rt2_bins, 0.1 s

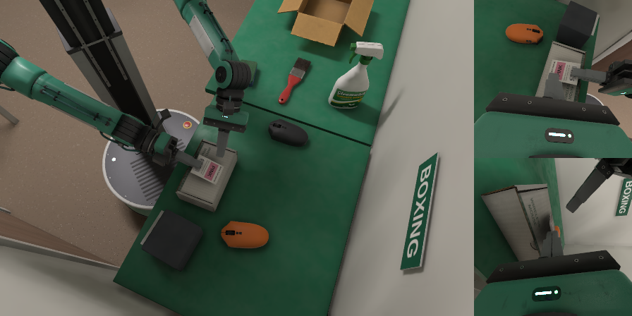R 431 101 89, 75 59 -29, 22 18 96, 0. L 448 173 126, 51 -49 -71, -68 -73 1, 0. Base. Camera 792 39 874, -37 20 -91, 49 87 -1

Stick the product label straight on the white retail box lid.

0 127 128 127 130 125 127 255 133 122 122 128 128 128 255 128 128 128
